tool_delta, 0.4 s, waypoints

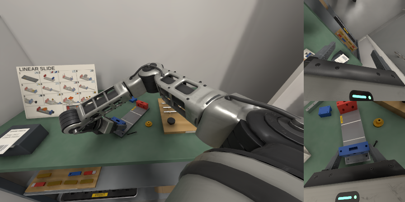R -171 386 343, 35 72 60, 86 0 -51, 80. L -450 142 13, 0 100 0, -73 0 -68, 110. Base. Head -43 36. Camera 443, 0 59 81, 100 0 0

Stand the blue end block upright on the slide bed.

R499500500500500500490 L500500500 B500500500
